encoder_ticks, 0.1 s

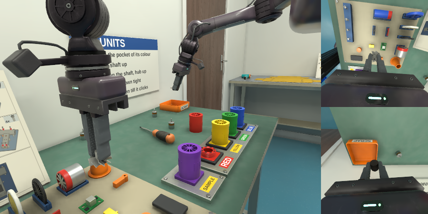R joints 74 57 -85 76 -58 -10 99, 618 -367 131, 36 4 -93, -11 99 0, 22. L joints 100 68 -119 122 -71 -7 52, 369 282 137, 0 0 -100, 100 0 0, 14. Torso joints 799. Base. Camera 111 451 281, 58 -77 -25, -81 -59 -4
2890,2693,1079,2910,1385,1932,3174,22,3188,2821,698,3439,1235,1968,2645,14,799,0,0,2048

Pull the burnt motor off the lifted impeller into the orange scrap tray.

2878,2655,1055,2827,1412,1937,3191,13,3187,2822,697,3439,1237,1967,2644,7,800,0,0,2048
